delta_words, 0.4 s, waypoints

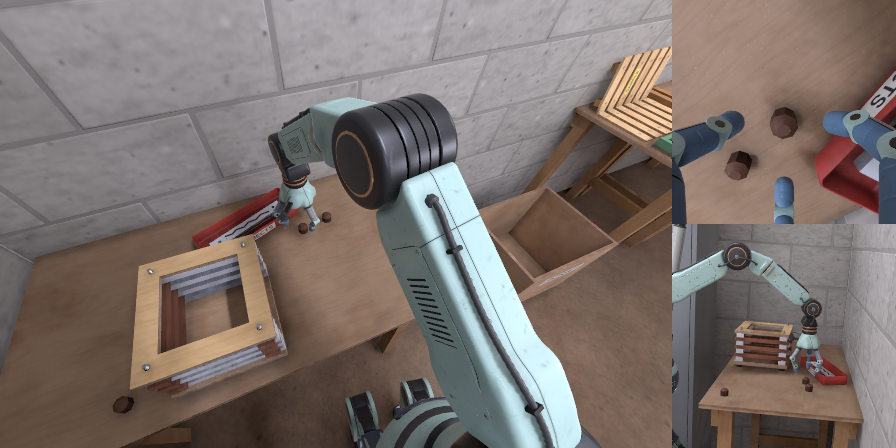R -100 619 491, -1 100 1, -70 -1 71, 72, tips 0 -44 146, 38 22 147, -38 22 146. Base. Head -13 53. Camera 681, 0 80 61, 100 0 0

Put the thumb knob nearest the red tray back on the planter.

R right 1 down 3 away 1 ccw 1 open 1i500500500m499500500 B500500500
